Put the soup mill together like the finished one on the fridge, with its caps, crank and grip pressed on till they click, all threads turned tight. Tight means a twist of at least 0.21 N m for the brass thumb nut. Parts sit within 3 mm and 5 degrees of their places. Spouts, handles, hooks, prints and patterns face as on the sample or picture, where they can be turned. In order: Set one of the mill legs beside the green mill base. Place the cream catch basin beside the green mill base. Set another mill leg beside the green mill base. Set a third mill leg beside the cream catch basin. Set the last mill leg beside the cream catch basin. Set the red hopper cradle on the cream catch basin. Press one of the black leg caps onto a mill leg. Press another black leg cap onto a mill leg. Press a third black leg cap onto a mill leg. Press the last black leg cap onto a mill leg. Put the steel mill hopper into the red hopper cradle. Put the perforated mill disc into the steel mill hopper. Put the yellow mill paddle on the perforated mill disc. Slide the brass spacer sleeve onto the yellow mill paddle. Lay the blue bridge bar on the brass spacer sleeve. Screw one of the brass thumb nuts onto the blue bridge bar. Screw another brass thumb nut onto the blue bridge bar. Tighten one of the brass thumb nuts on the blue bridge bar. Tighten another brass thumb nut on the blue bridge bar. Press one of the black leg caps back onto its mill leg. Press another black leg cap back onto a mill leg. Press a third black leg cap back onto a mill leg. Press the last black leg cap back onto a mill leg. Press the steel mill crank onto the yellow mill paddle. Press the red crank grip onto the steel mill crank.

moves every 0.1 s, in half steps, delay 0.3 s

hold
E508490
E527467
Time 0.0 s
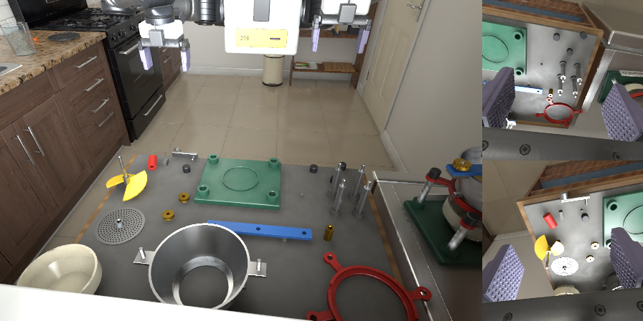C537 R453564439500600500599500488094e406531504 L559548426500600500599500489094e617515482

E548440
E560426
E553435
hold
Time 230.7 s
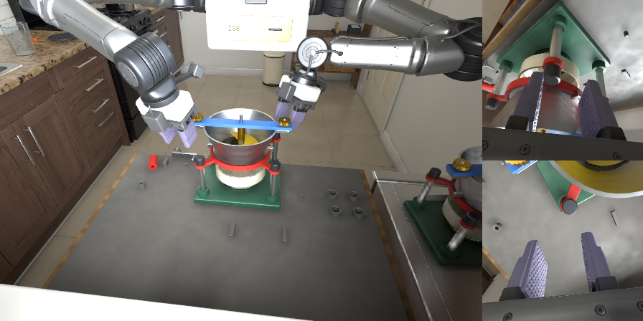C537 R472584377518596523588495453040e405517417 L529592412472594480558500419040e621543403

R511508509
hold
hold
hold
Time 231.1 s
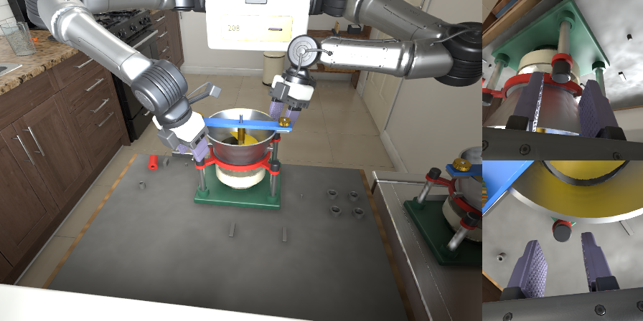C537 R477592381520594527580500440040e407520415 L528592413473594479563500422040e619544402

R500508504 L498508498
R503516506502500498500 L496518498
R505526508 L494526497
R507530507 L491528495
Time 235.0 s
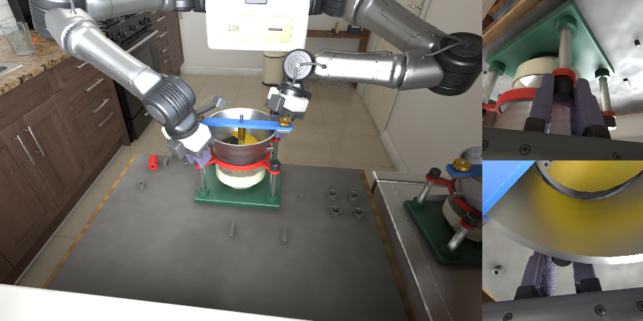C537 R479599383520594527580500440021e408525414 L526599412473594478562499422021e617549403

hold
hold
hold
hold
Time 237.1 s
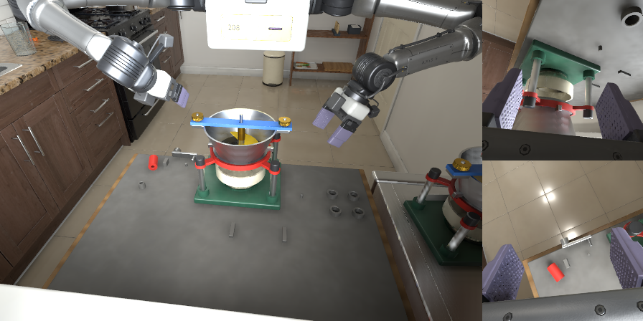C537 R455580424521566573594506468094e383523436 L558599408451587490521500402079e655536437

R512604499517490494500e546564461 L500500498
R511600495517490494500e550572464
R512594497515490494500e551572470
R510572497512494497500e540552479
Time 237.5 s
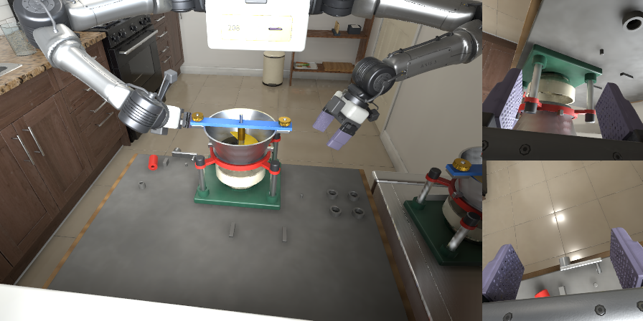C537 R457601427517551584597505478094e390538429 L558600408451587490520500402079e655536437

R506544497506496497500
R502520498
R500506500
hold
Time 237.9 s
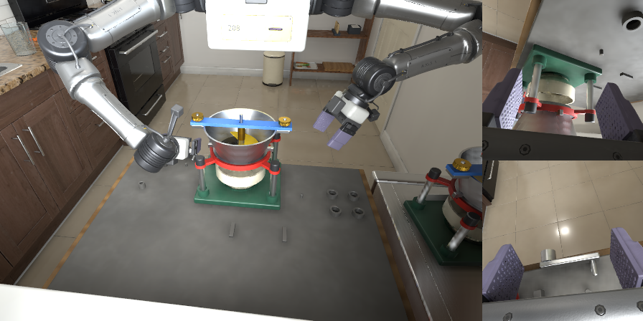C537 R459617427514542589599503483094e399549425 L558600408451587490520500402079e655536437

hold
R500506504500498498500
R499516510502496496500
R502526518502498496500
R502532522
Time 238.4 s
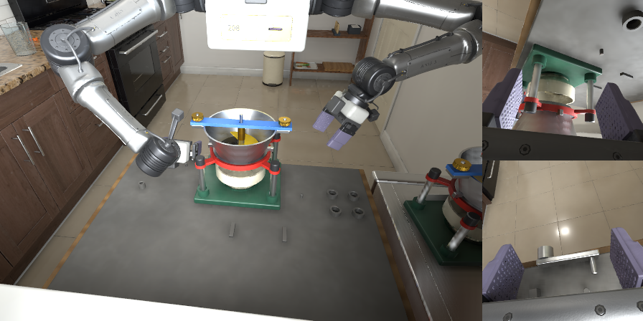C537 R459618427513543589599502484094e400550425 L558600408451587490520500402079e655536437

R502528518
R501518512
R500508504
hold
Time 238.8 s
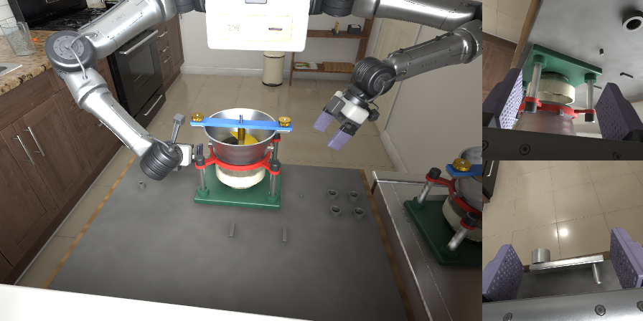C537 R459625431513542590599500485094e400555426 L558600408451587490520500402079e655536437

R500500500
R500500500500500500460
R500500500500500500460
R500500500500500500460
R500500500500500500460
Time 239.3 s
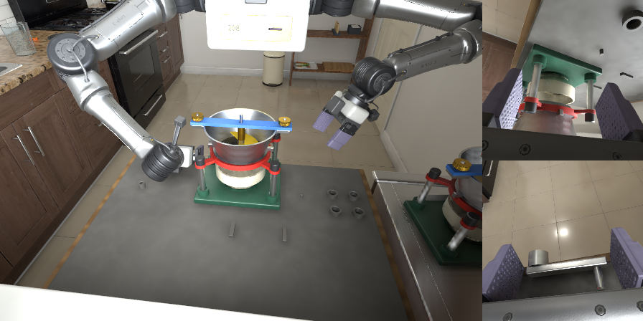C537 R459626432513542590599500485094e400555426 L558600408451587490520500402079e655536437

R500500500500500500460
R500500500500500500490
R500500500500500500490
R500500500500500500490
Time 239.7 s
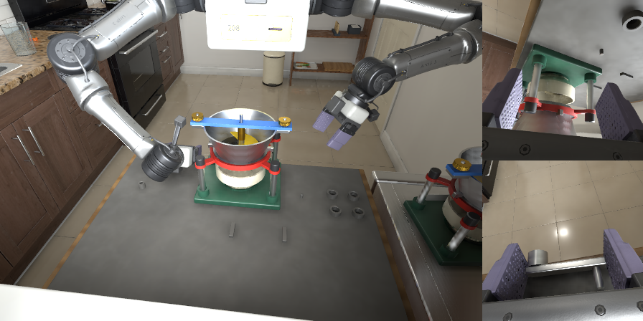C537 R459626432513542590599500485080e400555426 L558600408451587490520500402079e655536437

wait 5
R500486500
R500472500500502502500
R502462500501512512500
R502456500502520520500e478462504
R502454500503526526500
R502452498505528528500
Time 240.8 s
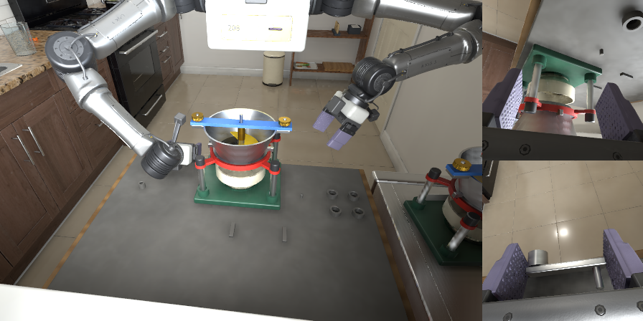C537 R459622432514542590599502483080e398552427 L558600408451587490520500402079e655536437

R502450498505528526500
R502450500503526526500
R502452500503526526500
R502452498505526526500e479458512
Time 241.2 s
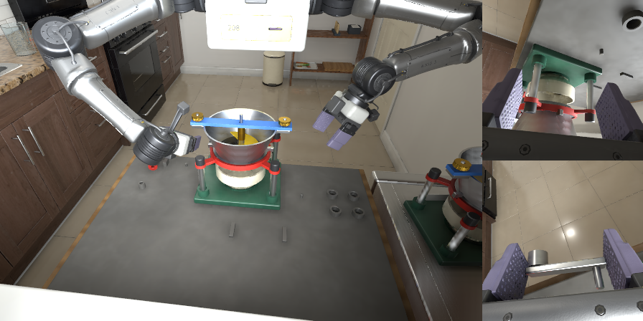C537 R460611431523544587591522465080e392544429 L558600408451587490520500402079e655536437

R502452498505528526500e481456512
R502452498503528528500
R502452500503526528500
R502452498505526526500
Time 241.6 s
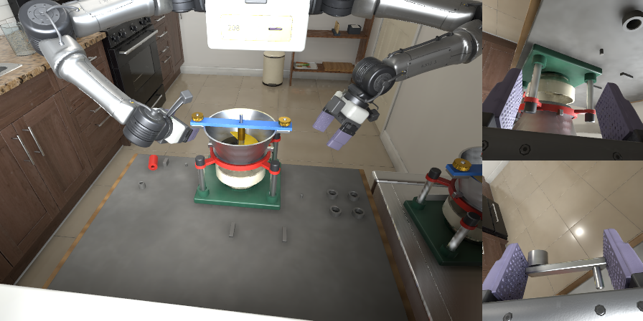C537 R460601431531547583576540449080e387534432 L558600408451587490520500402079e655537437

R502452498505526526500
R502452498503526526500
R504454496503526526500e490456515
R505458493505528526500e495456511
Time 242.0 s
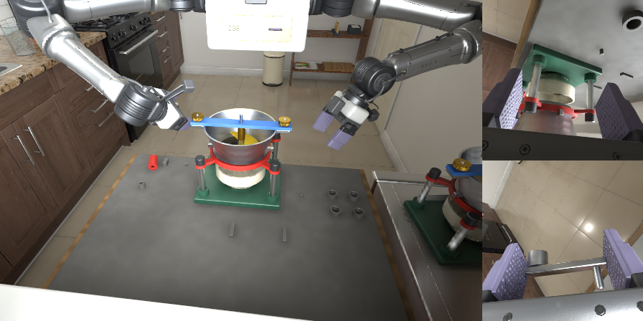C537 R461590431538552577554555436080e383526436 L558600408451587490520500402079e655537437

R507460491505528526500
R507462491503526528500
R509466491503526528500
R513470489505526526500
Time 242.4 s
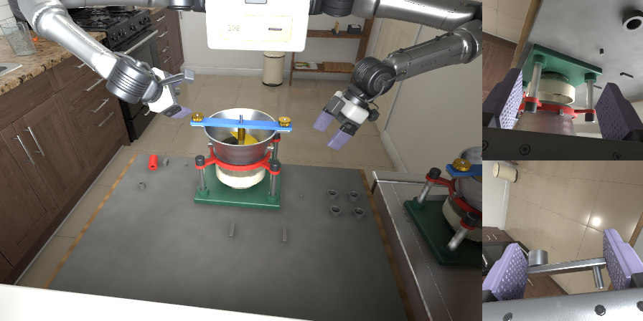C537 R462580430542558570528565429080e382516439 L558600408451587490520500402079e655536437

R514472484505526526500
R516474482503526526500e506480497
R518476482503528526500e509480495
R520478482503528526500e515472490
